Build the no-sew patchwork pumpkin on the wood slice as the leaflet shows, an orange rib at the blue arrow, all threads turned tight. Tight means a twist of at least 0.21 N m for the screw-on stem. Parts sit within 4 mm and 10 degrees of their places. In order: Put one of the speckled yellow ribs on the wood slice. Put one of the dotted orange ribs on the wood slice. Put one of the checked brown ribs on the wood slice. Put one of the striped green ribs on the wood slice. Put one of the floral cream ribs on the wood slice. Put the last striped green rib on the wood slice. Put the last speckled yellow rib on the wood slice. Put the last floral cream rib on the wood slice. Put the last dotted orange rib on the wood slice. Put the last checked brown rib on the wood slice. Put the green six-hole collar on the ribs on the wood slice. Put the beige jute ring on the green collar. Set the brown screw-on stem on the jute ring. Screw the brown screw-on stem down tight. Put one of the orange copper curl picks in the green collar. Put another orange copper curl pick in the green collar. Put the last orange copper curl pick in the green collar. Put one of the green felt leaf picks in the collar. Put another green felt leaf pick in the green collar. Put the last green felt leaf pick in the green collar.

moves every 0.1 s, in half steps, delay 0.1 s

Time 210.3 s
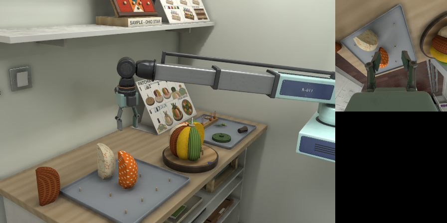C519 R460619543500600500582500558053e488564547

R378522448500442500500
R405538460499460502500
R443550476499476502500
R470552489
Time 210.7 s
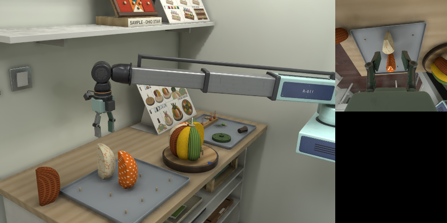C519 R441622535501600500560500580054e467567539

R489536495
R496520499
hold
hold
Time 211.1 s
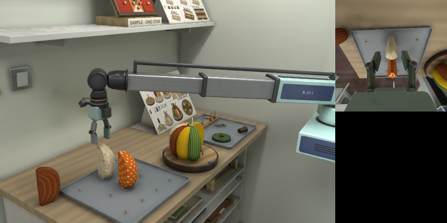C519 R439628534500600500557500582054e463572537

hold
hold
R500516500
R502534501500502500500
R502544501
